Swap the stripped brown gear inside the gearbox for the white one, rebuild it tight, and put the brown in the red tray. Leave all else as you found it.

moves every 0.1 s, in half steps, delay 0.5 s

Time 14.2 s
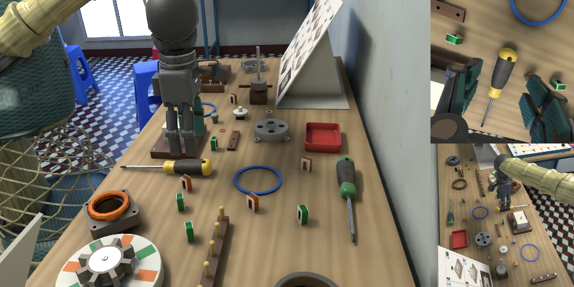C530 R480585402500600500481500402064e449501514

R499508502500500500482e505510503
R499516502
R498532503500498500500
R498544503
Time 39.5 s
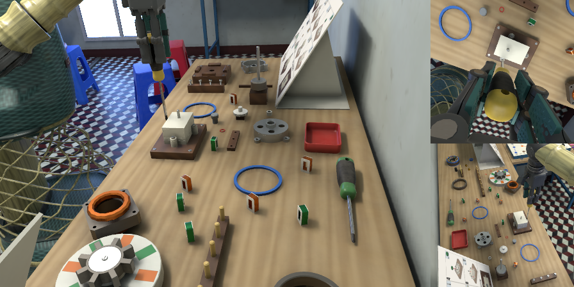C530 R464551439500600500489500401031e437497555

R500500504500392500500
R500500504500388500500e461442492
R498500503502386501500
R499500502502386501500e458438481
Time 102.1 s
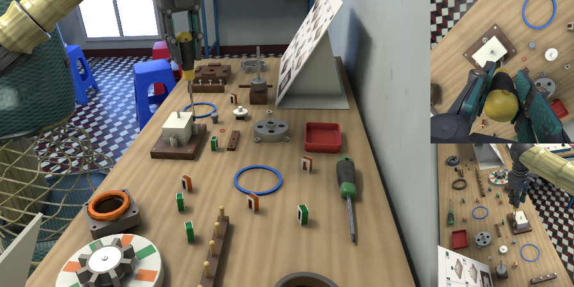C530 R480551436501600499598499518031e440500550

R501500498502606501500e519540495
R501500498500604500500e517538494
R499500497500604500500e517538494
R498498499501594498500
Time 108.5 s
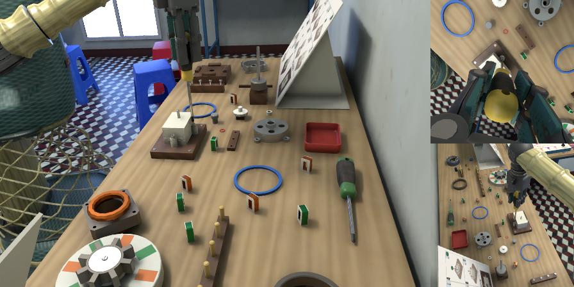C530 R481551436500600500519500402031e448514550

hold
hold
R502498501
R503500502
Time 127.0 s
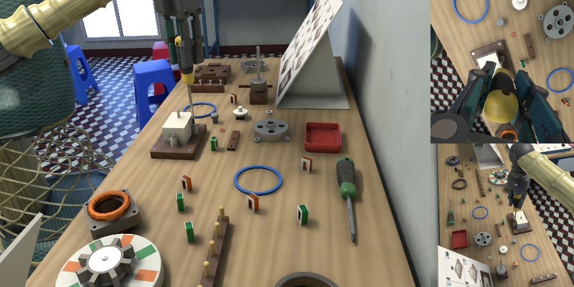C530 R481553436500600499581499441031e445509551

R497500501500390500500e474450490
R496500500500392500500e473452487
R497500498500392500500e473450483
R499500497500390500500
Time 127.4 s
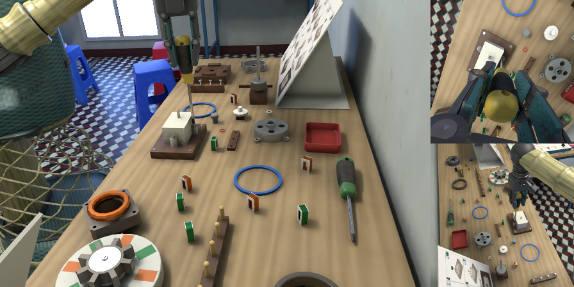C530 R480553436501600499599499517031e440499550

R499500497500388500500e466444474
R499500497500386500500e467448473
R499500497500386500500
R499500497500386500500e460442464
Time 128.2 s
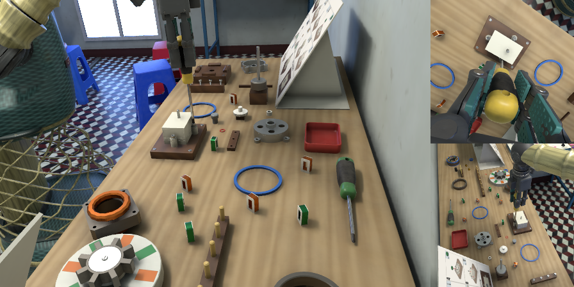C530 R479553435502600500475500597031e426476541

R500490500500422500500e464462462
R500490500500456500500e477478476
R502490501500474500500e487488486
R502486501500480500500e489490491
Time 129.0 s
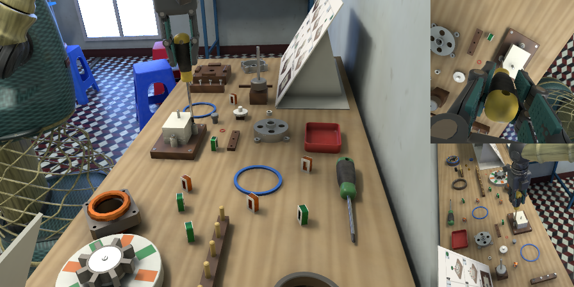C530 R480551435501600501400501494031e411458526

R498474495504534500500e508508502
R496490491507556499500e521516503
R494498485510576499500e528522504
R492498482511592497500e531524506
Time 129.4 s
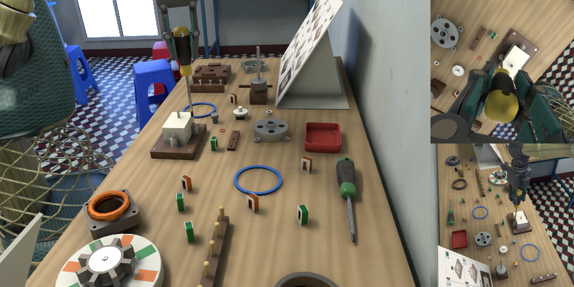C530 R480546435501600501401501488031e409456526

R493500480510600494500e529526509
R493500480509602491500e528526516
R493498480509602489500e525526525
R491498479507602488500e525530532
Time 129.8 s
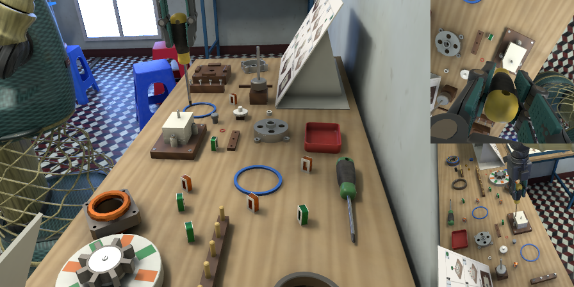C530 R479541433502600505402501520031e413459527

R491498479502602488500e525536541
R494498478501602487500e527542550
R493498480498602487500e533552555
R491498479495602488500e539562558
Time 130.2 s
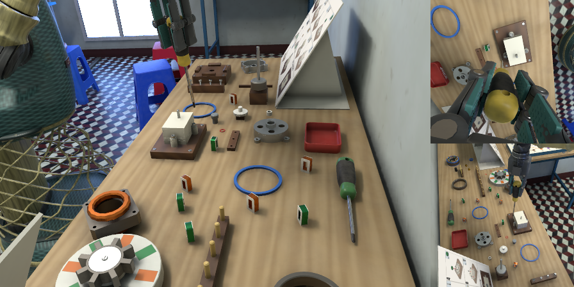C530 R478542428513599508442501581031e418465530

R492500477492602489500e542574560
R492500477491602491500e549588557
R491500479489602491500e553600548
R489500478488600493500e555604537
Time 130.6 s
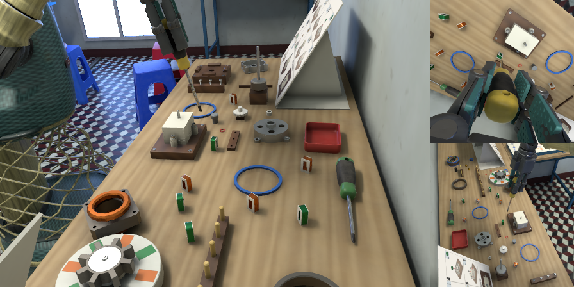C530 R476541424525597496514500599031e425474540

R489500478487598495500e557610520
R489500478487598499500e558610502
R490500481486598501500e558610482
R490500481486598504500e556602460
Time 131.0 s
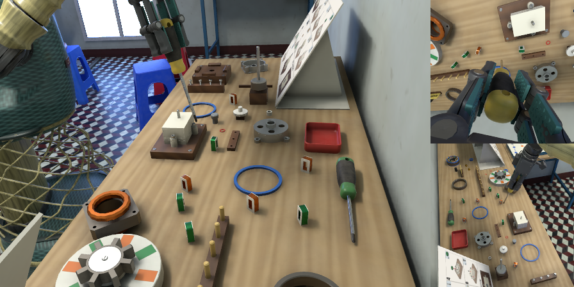C530 R474541419521594473579500562031e435491552

R488500480487598507500e554592436
R487500479489602508500e550578414
R487500479490604510500e545564394
R487500479491604511500e538550377
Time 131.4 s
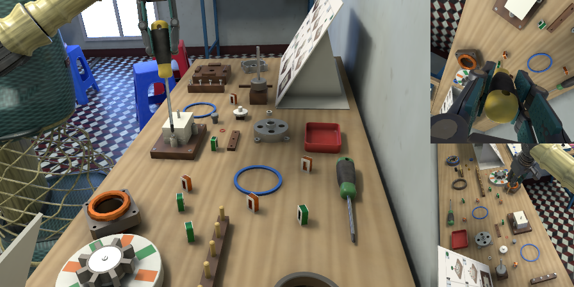C530 R472541414497590457600500493031e447514553

R486504481494598510500e521506384
R486510483498594512507e501452395
R489526487500578509500e491436417
R491548491502558505500e491452438
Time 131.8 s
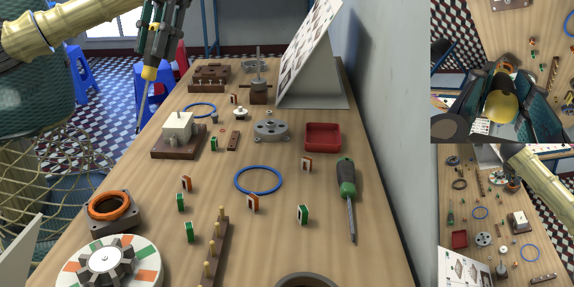C530 R470541410462585465568500427031e458532536

R497546496503534504500e493476467
Re497488485
R499500502
hold
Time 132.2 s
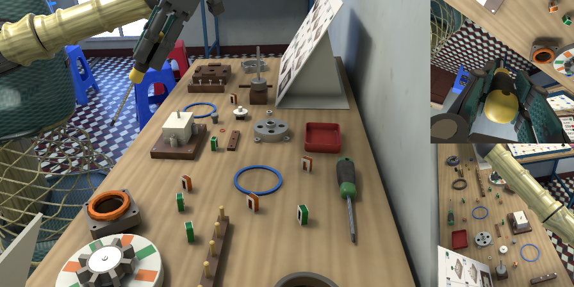C530 R468543406439579497504500400031e460528514

R499498502500500500500
hold
hold
hold
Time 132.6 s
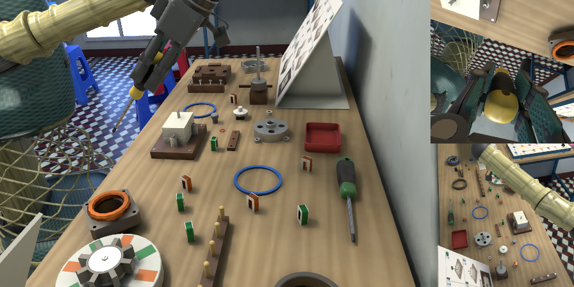C530 R467550405438578511483500401031e459524509

hold
R498538499500502500500e494478499
R498578499500504500500e487460499
R500588500e488462498
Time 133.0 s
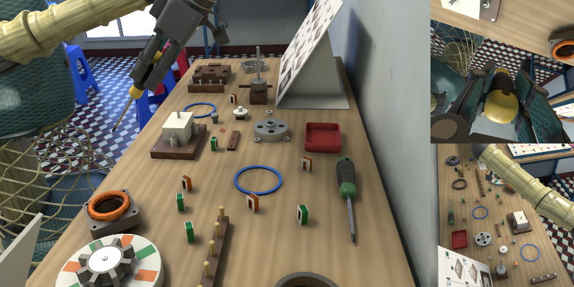C530 R467550405438578511483500401031e459524509

R502578501e494482499
R501560503
R502544501499500497500
R510530499499502490500
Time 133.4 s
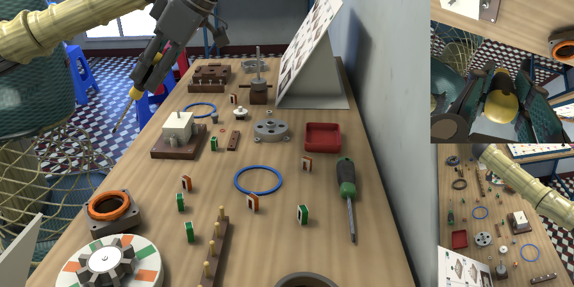C530 R467556405438578512482501402031e458520509

R520524497496500482500
R530532496493500471500
R536544493491500463500
R536554493491500458500
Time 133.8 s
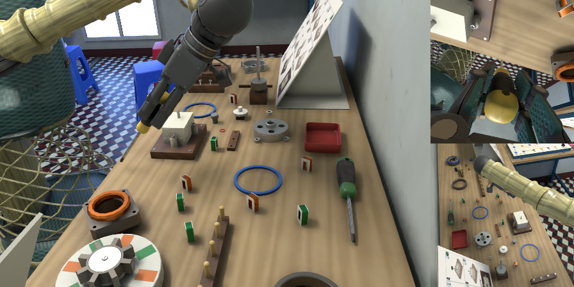C530 R467572405439578512481500402031e457520509

R532558495490500456500e494482519
R527558497490500456500e492482523
R520556497491500458500e492480518
R514550496493500464500e492482514
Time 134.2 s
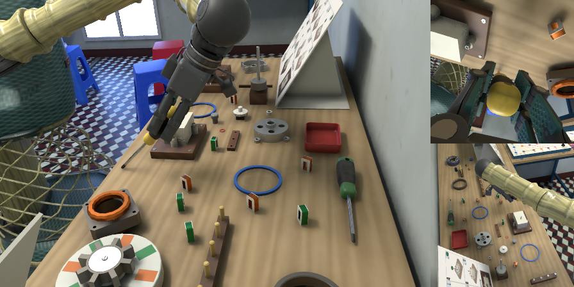C530 R472579404451587510481500402031e457517510

R508540498493500471500
R504528500496500479500
R502516501496500486500
hold
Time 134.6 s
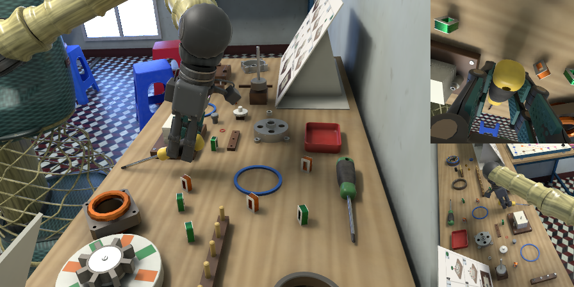C530 R479592403480598504481500402031e455514513

R499502502499500497500
hold
hold
R500498500500500500515
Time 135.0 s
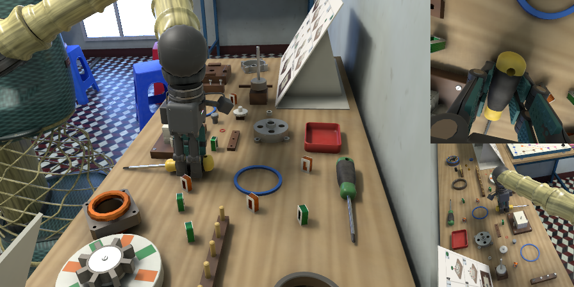C530 R481600402498600501481501402031e454511515

hold
hold
hold
R499498502
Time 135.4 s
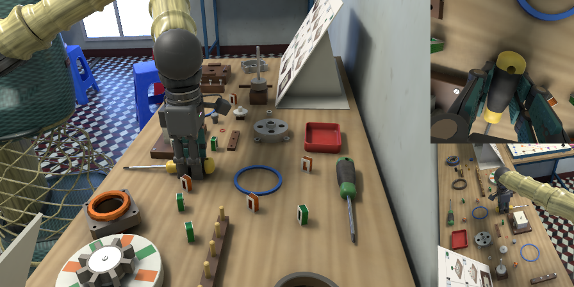C530 R481600402500600500481500402031e454511515

R499486502
R499468502
R499440502500498500500e489474508
R498418503500494500486e483464509
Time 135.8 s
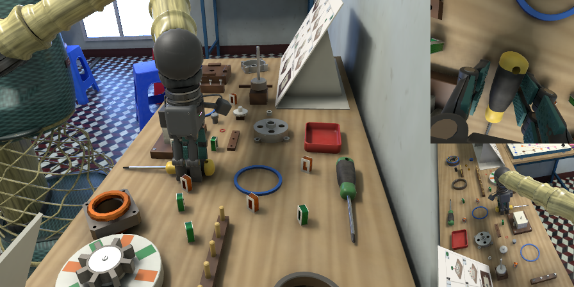C530 R481600402500600500481500402046e454511515

R495416509500480500500e477454512
R489428517500464500500e473450515
R485452526500440500500e470448520
R481474535500420500500e467446523
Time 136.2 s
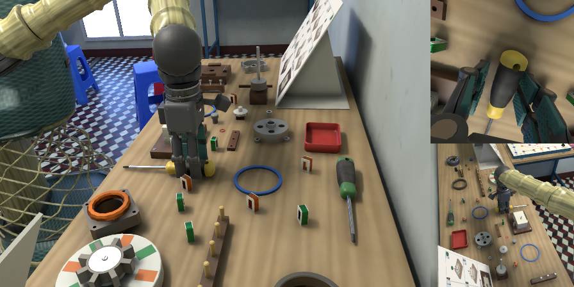C530 R481596402500600500481500402046e453508515

R476492539502408501500e463444521
R475498541502404501500e461442517
R477498542500400500500e456440517
R477498542500400500500e452440512
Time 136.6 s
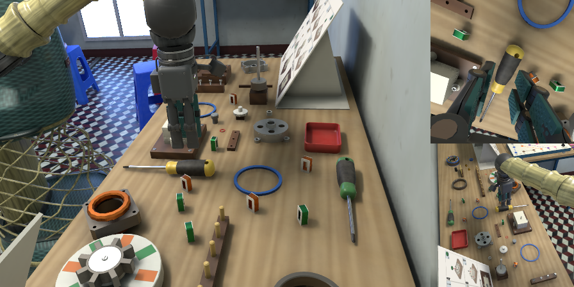C530 R479579405500600500501500400032e447497519

R475498541500400500500e450438509
R475500541502400501500e446436502
R477498542502400501500e442436498
R477498542500400500500e439438494
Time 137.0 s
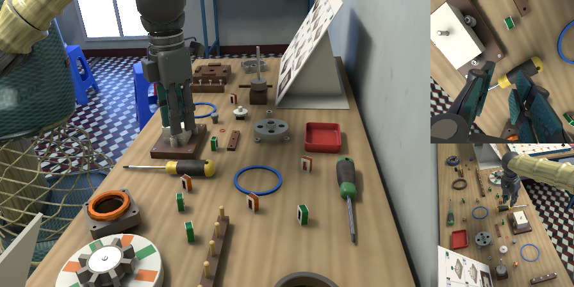C530 R474578413500600500565500424032e438485523

R475498541500400500500
R474500543500402500500
R477500542500402500500
R478498540500404500500e432446474
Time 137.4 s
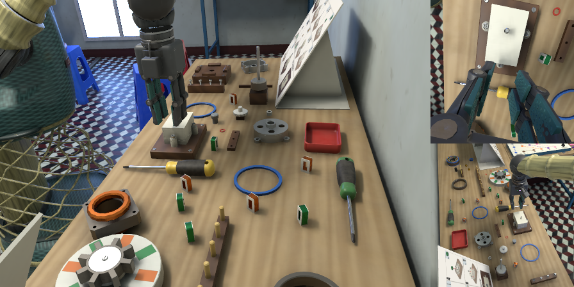C530 R469578422500600500599500488032e427471524

R480498537502414501500e439456473
R483502531502426501500e446464470
R487510523500442500500e462474470
R490518517500460500500e478484474
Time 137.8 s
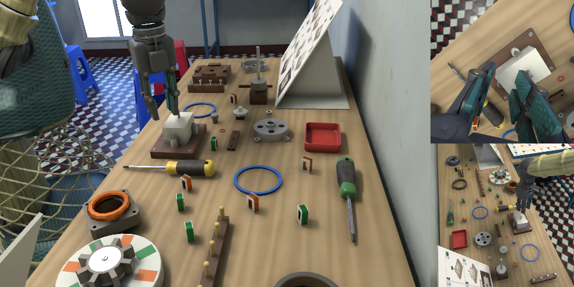C530 R464578431501600499581500559032e411457520

R494522510500478500500e496494479
R498522503e503502486
Re504504493
hold
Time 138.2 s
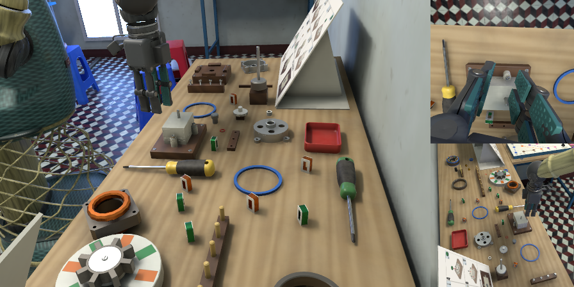C530 R460578438501600500533500595032e400449514

R499498502500500500500
hold
hold
hold
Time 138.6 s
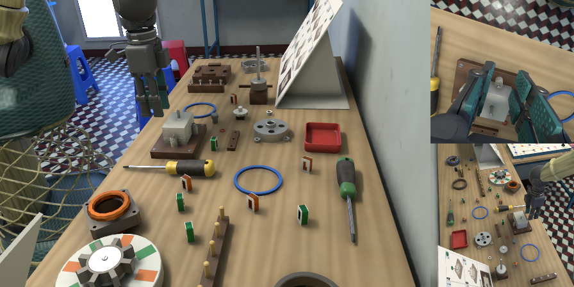C530 R459583440501600500519500598032e400449511

R500506500500500500485
R501516498
R501526498
R500532500
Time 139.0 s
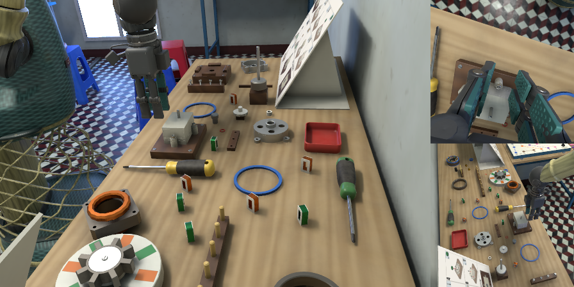C530 R459583440501600500519500598032e400449511

R500526500
R500516500
R500506500
hold
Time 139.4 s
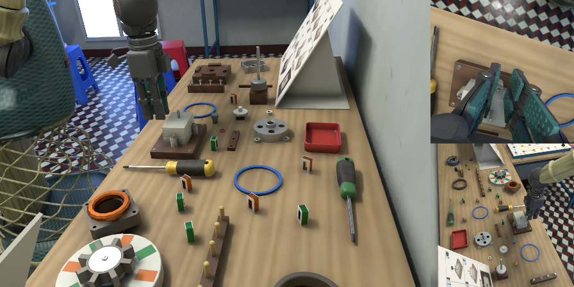C530 R459586439501600500519500598017e401450509

hold
R499498502500500500490
hold
hold
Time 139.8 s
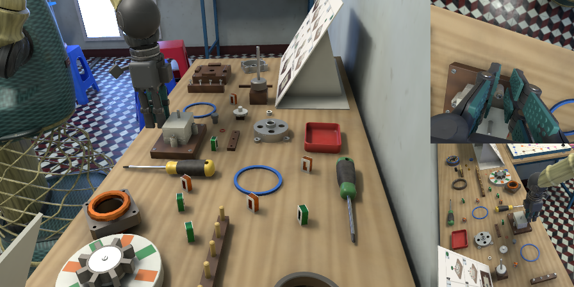C530 R459590439501600500519500598017e403451507

hold
R500500500
R500500500500500500497
R500498500
R500494500
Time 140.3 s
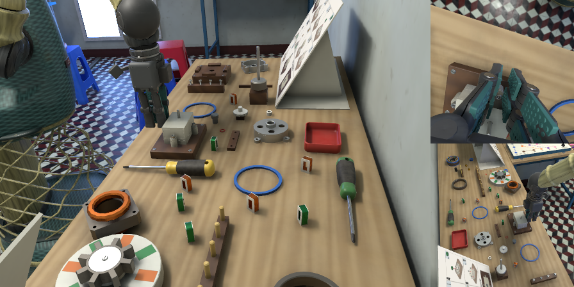C530 R459590440501600500519500598008e403451507

R500492500
hold
hold
hold
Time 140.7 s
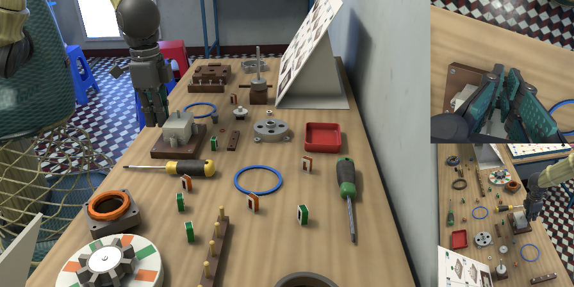C530 R459590440501600500519500598008e403451507

hold
R500488500
R500474500e491494516
R500452500e482488524
R503438502e477486526
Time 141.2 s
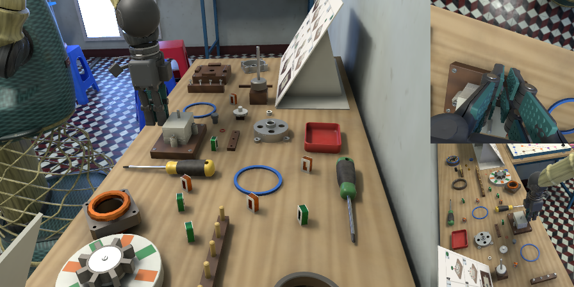C530 R459589439501600500519500598008e403450507

R517444503e486492522
R537460502e504504514
R566480500e528518504
R587494500e548528497
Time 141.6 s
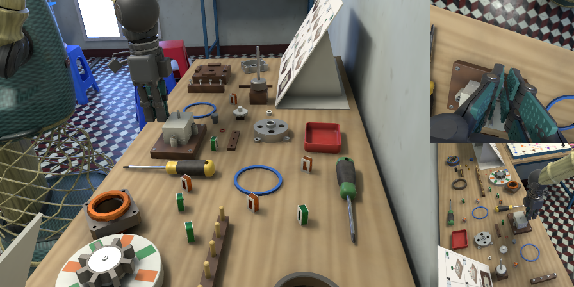C530 R459584439501600500519500598008e401449510

R598500500e557536493
R602502502e558538491
R598512501e557542488
R589524501e556544485
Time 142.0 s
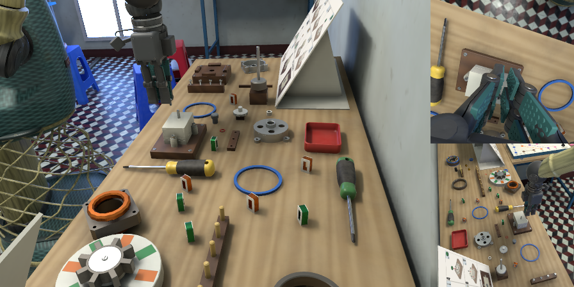C530 R467574440501600500519500598008e401450514

R568548501e553544483
R546564500e546540482
R521568500e534532484
R506558501
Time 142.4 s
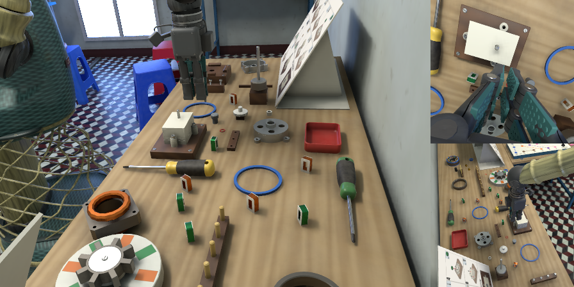C530 R488575440500600500519500598008e414458512

R499540502
R499524502
hold
R500502500
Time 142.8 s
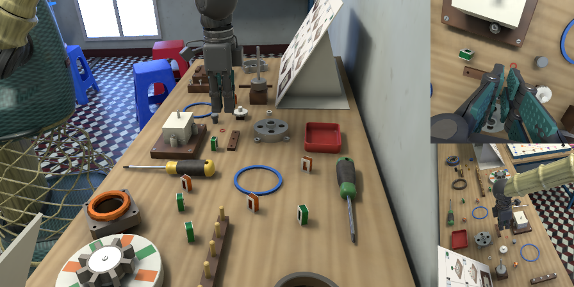C530 R499587440500600500519500598008e424467509

hold
hold
R499504502
R497510501
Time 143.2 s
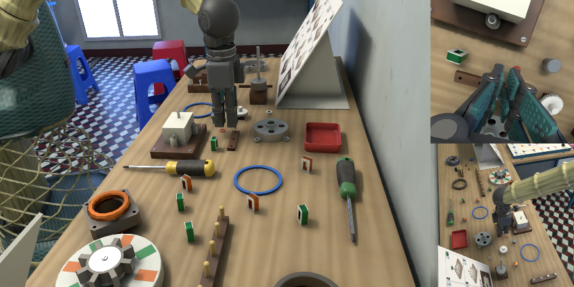C530 R500594440501600500519500598008e426469507

R497512501
R499512502
R499510502
R500510500
hold
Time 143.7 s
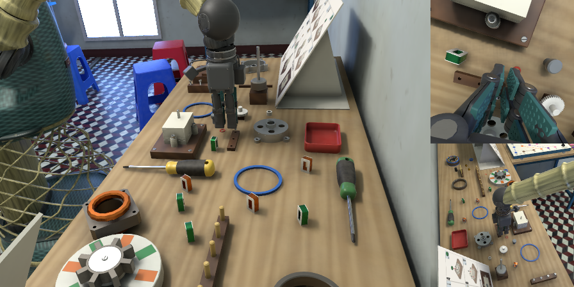C530 R499595440501600500519500598008e427469507

hold
hold
R499498502500500500509
hold
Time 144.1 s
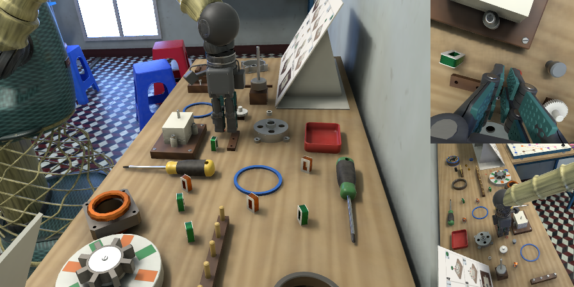C530 R499597440501600500519500598008e427470506

hold
hold
R500498500
R500486500
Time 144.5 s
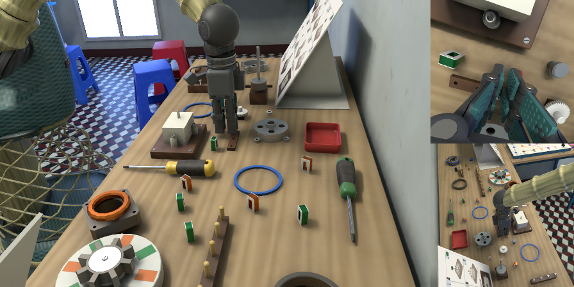C530 R499597440501600500519500598014e427470506

R500472500
R497448501
R493434501500500500515e476476519
R479442493
R462460486
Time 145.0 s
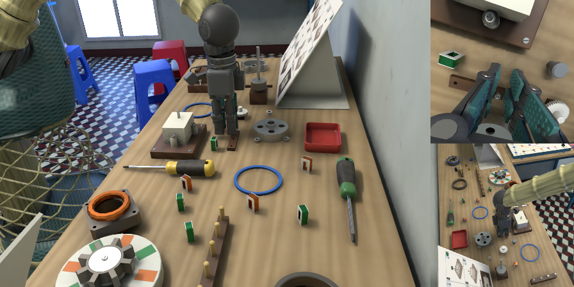C530 R499597440501600500519500598017e427470506

R450480479
R446492477
R459500484
R474500490
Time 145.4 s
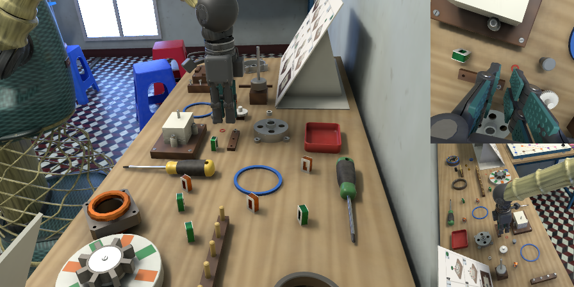C530 R498586440501600500519500598020e422465509

R488500498
hold
hold
hold
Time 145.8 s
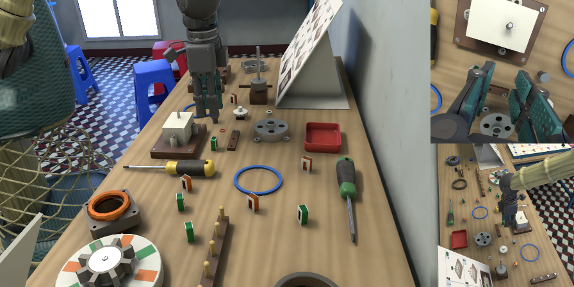C530 R488582435501600500519500598032e416460506

hold
hold
R498506499500500500485
R498516499
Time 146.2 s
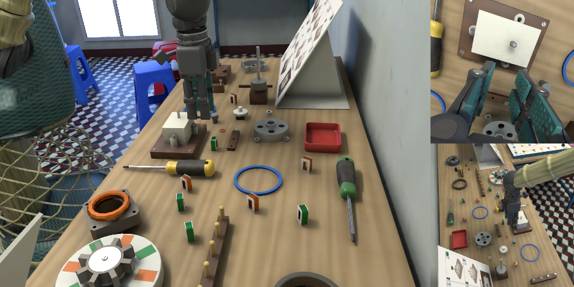C530 R486583435501600500519500598032e415459506

R498526499
R499532502e515512497
R499526502
R499516502
R498506499
